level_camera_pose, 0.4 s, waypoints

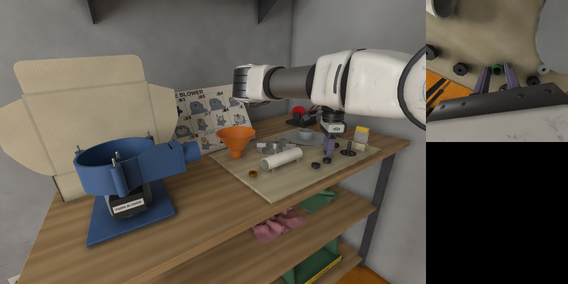R 410 340 678, 0 100 -1, 24 1 97, 31. Base. Camera 362, -3 36 93, 100 9 0
R602585420500600499524501597031 B500500500

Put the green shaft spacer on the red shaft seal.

R602585420500600499524501597020
